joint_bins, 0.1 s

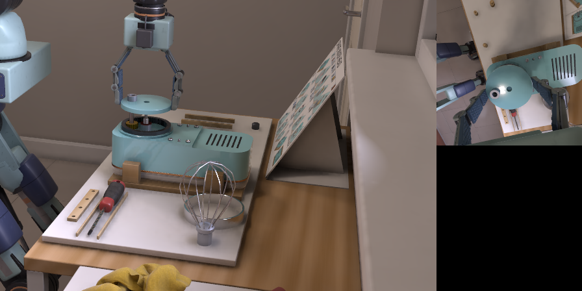R joints 0 16 -14 126 6 39 72, 396 -81 908, -1 1 -100, 100 -1 -1, 110. Torso joints 328. Base. Camera 685 -1514 1366, -8 93 -35, 99 11 6

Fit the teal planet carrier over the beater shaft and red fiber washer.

128 129 128 128 128 127 128 188 128 128 128 128
